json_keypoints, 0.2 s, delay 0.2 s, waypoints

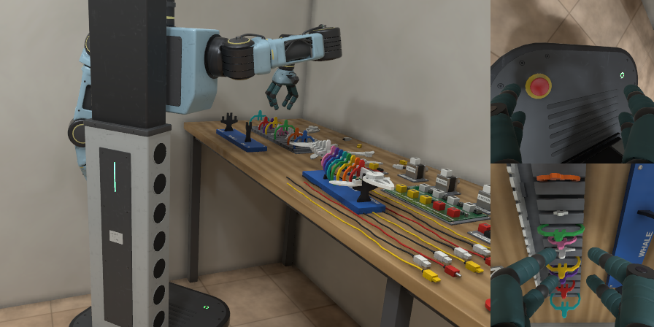R 531 -182 901, 9 11 -99, -77 64 0, 34, tips 18 -25 131, 19 25 131, -19 25 131, -19 -25 131. L 126 108 345, 19 -49 -85, -5 -87 49, 112, tips 19 66 131, 19 -66 131, -19 -66 131, -19 66 131. Base. Camera -1116 -833 1173, 87 41 -27, 44 -90 5
{"right": {"points": [521.2, -194.7, 1019.6, 552.3, -199.2, 900.6, 510.4, -164.4, 900.8], "thumb": [18.5, -25.3, 131.1], "index": [18.6, 25.3, 131.1], "middle": [-18.6, 25.1, 131.0], "ring": [-18.6, -25.0, 131.1]}, "left": {"points": [102.7, 166.9, 446.5, 122.6, 50.4, 377.4, 129.5, 164.7, 312.3], "thumb": [18.6, 66.1, 131.0], "index": [18.6, -66.1, 131.0], "middle": [-18.6, -66.1, 131.0], "ring": [-18.6, 66.1, 131.0]}, "base": [0.0, 0.0, 0.000]}

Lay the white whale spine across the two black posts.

{"right": {"points": [590.9, -217.7, 972.2, 622.3, -222.0, 853.3, 580.1, -187.2, 853.5], "thumb": [18.5, -25.5, 131.4], "index": [18.6, 25.6, 131.0], "middle": [-18.6, 24.5, 131.2], "ring": [-18.6, -24.6, 131.2]}, "left": {"points": [102.5, 165.6, 447.2, 122.6, 49.8, 377.1, 129.1, 164.6, 312.9]}, "base": [0.0, -0.6, 0.001]}
